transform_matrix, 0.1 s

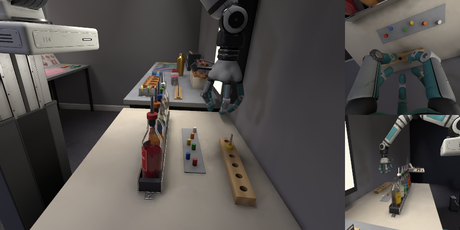R 674 59 198, -1 0 -100, 88 47 -1, 48, tips 0 -32 147, 31 -10 147, 18 26 147, -19 26 147, -31 -10 147. Base. Camera 625 -525 401, -17 91 -39, 98 20 4
matrix: -0.469 0.883 -0.005 0.674 0.883 0.469 -0.003 0.059 -0.001 -0.006 -1.000 0.198; gripper: 0.048; thumb: 0.000 -0.032 0.147; index: 0.031 -0.010 0.147; middle: 0.018 0.026 0.147; ring: -0.019 0.026 0.147; little: -0.031 -0.010 0.147
base: 0.000 0.000 0.000

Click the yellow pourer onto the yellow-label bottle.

matrix: -0.469 0.883 0.003 0.709 0.883 0.469 -0.001 0.075 -0.002 0.002 -1.000 0.164; gripper: 0.049; thumb: 0.000 -0.032 0.146; index: 0.031 -0.010 0.146; ring: -0.019 0.027 0.147; little: -0.031 -0.009 0.147
